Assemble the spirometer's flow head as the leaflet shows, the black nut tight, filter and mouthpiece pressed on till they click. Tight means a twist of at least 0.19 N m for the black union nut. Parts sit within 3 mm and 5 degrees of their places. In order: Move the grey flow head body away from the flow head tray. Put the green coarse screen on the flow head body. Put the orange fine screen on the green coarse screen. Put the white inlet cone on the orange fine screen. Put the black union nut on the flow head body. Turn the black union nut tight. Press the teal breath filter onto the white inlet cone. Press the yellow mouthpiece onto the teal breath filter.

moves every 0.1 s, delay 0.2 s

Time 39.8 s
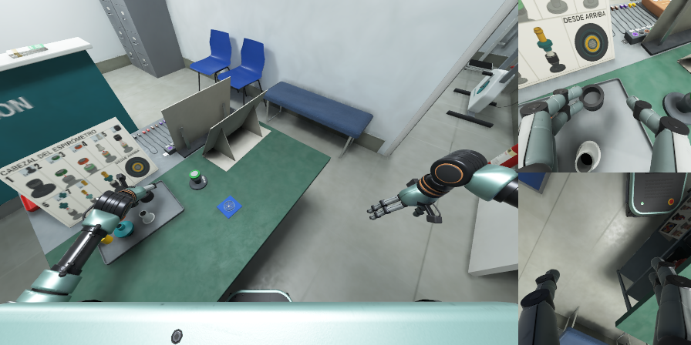C552 R612636316500600500400500500126t500425646i512574647m488574647e639558245 L374657352470569565591500541063t500541646i512461646m488461646e383608235 E500552

L461503480469493482500
L469502484471495482500
L475503486475496484500
L482507489481497488500
L490513492489498493500
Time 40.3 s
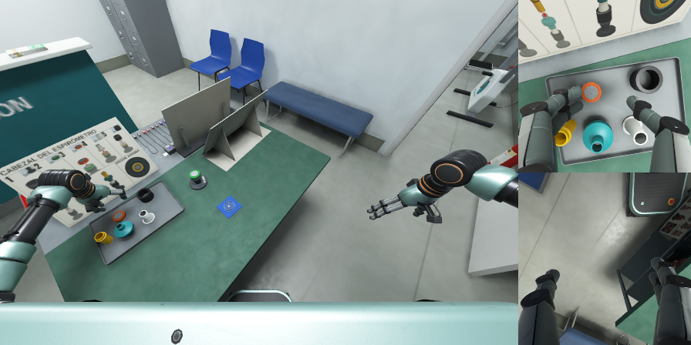C552 R612636316500600500400500500126t500425646i512574647m488574647e639557244 L351660339487597519584500554063t500541646i512461646m488461646e375597250 E500552

L495513495494499497500
hold
hold
hold
hold
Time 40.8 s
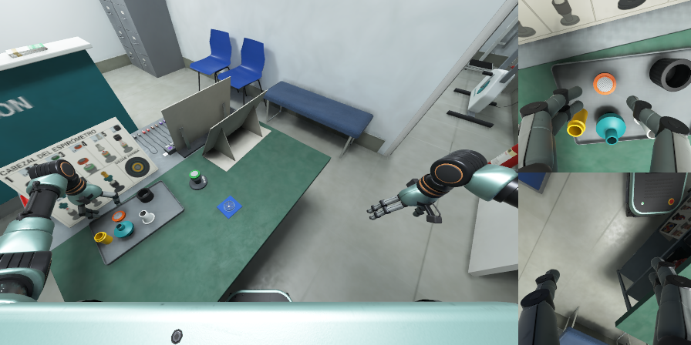C552 R611636316500600500400500500126t500425646i512574647m488574647e639557244 L345665335500600499582500557063t500541646i512461646m488461646e381599264 E500552

hold
hold
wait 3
L500507499
L501515500501500500500
L501523500
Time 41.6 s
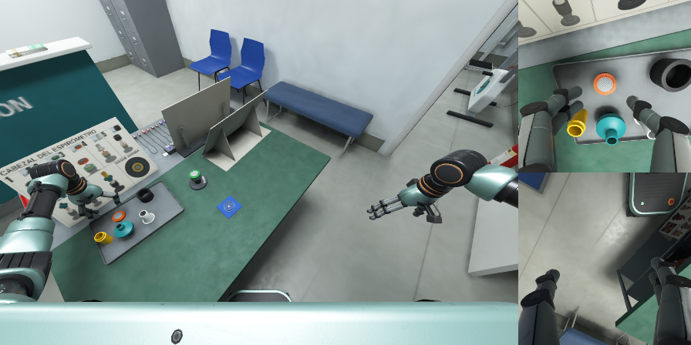C552 R612636316500600500400500500126t500425646i512574647m488574647e639557244 L345665335500600500582500557063t500541646i512461646m488461646e381599265 E500552

L501526500
L500526499
L501523499
L500517499
L501511499
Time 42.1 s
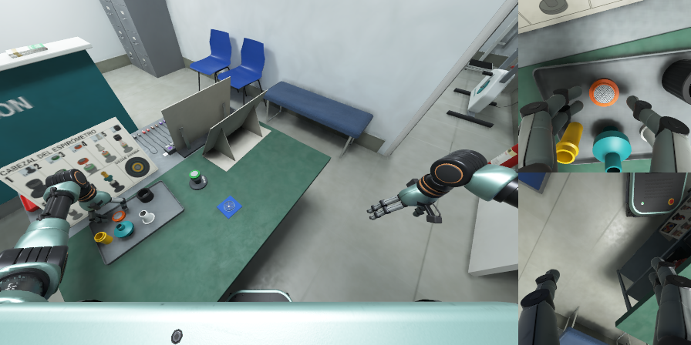C552 R612636316500600500400500500126t500425646i512574647m488574647e639557244 L345679335500600500582500557063t500541646i512461646m488461646e386602269 E500552

L500505499
hold
L500500499
hold
Lt500496500i500504500m500504500
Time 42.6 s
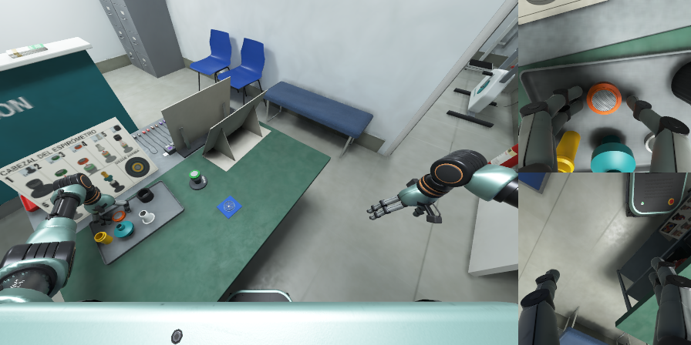C552 R611636316500600500400500500126t500425646i512574647m488574647e639557244 L345682336500600500582500557063t500541646i512461646m488461646e387602271 E500552

Lt500488500i500512500m500512500
Lt500488500
Lt500493500i500507500m500506500
Lt500495499m500503500
Lt500490498i500506499m500507499
L500498499t500487496i500509498m500510498
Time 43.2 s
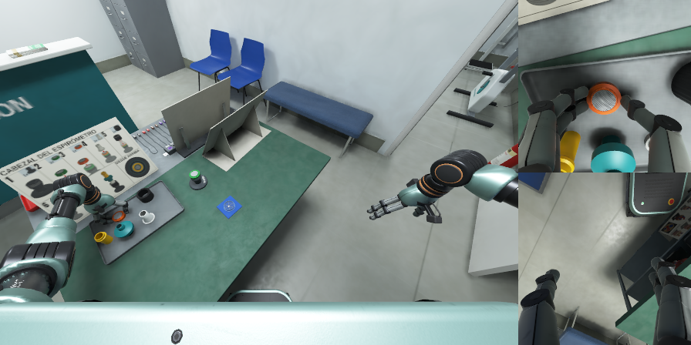C552 R611636316500600500400500500126t500425646i512574647m488574647e639557244 L345682336500600500582500557045t500531646i512469647m488470646e387602271 E500552

L500489499
L501480500502501501500t500487497i500511498m500512498
L507478502507502504500t500487497
L514482504512502507500
L518485505514503509500
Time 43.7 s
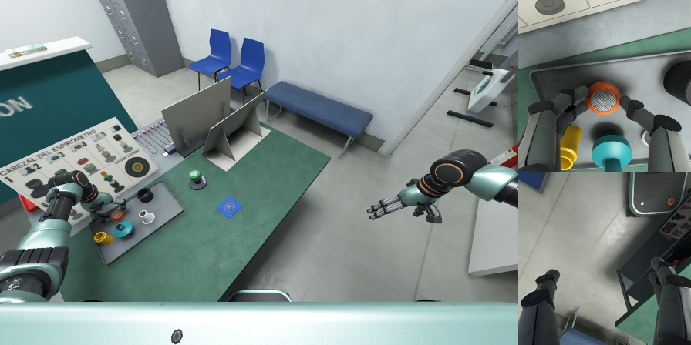C552 R612636316500600500400500500126t500425646i512574647m488574647e639557244 L346677336498600502583500556042t500529645i512470646m488470647e385602267 E500552

L521486507516504510500
L527487510522505513500
L534487512526506515500
L546486517527509514500
L555483523526511512500
